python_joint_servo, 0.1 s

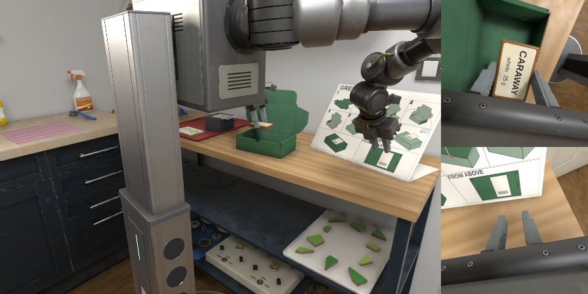R joints 94 45 -124 122 -48 -47 -22, 529 -302 119, 57 -2 -82, -4 -100 0, 26. L joints 92 34 -112 118 -55 -9 -85, 454 155 121, 6 -26 -96, -97 -26 1, 57. Torso joints 852. Base. Camera -388 -677 429, 57 75 -33, 79 -61 -3
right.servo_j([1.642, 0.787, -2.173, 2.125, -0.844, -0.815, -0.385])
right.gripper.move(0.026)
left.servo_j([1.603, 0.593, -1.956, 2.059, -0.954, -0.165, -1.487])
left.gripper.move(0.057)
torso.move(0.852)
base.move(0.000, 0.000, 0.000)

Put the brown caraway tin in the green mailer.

right.servo_j([1.642, 0.788, -2.173, 2.129, -0.845, -0.817, -0.383])
left.servo_j([1.544, 0.568, -1.962, 1.940, -0.913, -0.169, -1.582])
left.gripper.move(0.044)
